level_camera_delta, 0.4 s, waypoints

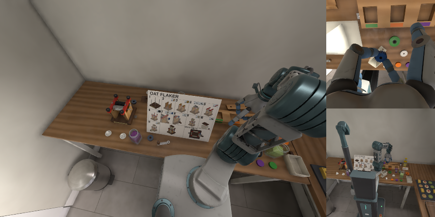R 441 557 345, -6 100 3, 55 6 -83, 22, tips 0 -20 156, 97 0 156, 0 21 156, -98 0 156. Base. Head 10 55. Camera 767, 0 82 57, 100 0 0

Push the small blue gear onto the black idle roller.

R482412506502467505485t500511495i501500500m500481491r500500500 B500500500
